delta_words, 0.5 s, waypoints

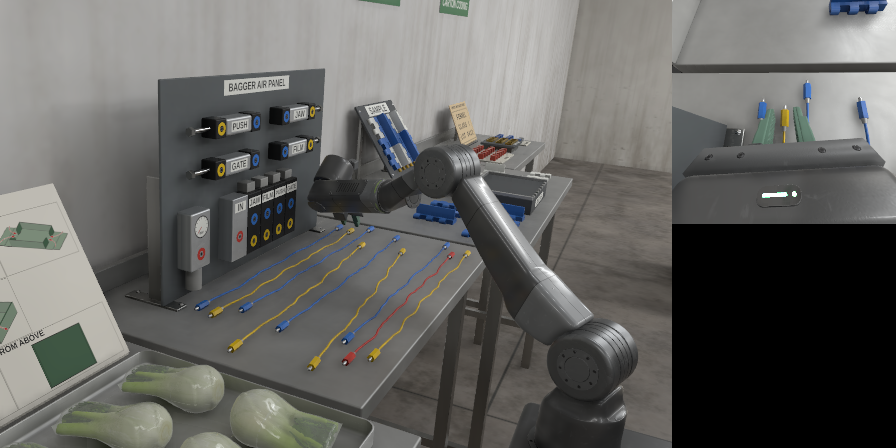R 71 500 1686, 24 71 66, 94 0 -34, 26. Base. Camera 538, 2 29 96, 100 -6 0

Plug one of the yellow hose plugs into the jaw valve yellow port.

R left 1 down 21 B500500500
